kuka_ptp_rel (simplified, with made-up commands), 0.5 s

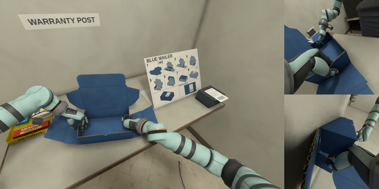R joints 38 32 -42 110 23 -44 -26, 558 -30 47, 90 -1 -44, 4 100 7, 0, tips 13 32 104, 20 41 105, 3 43 105. L joints 66 56 -53 80 138 -88 -27, 519 190 51, -18 0 -98, -7 100 1, 2, tips 12 -27 105, 16 -41 105, 4 -42 105. Torso joints 208. Base. Head -10 30. Camera 169 -16 520, 76 -15 -64, -18 -98 3

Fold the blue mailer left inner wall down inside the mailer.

R: PTP_REL {A1 0.03, A2 0.00, A3 -0.02, A4 -0.10, A5 0.02, A6 0.07, A7 -0.02}
L: PTP_REL {A1 -4.44, A2 11.73, A3 8.52, A4 16.44, A5 -9.25, A6 10.75, A7 -2.59}
L: GRIP(39.8)
L: SET_thumb({thumb_x 0.8, thumb_y 20.4, thumb_z -0.3})
L: SET_index({index_x 0.8, index_y -25.0, index_z 0.0})
L: SET_middle({middle_x 0.0, middle_y -21.4, middle_z -0.1})
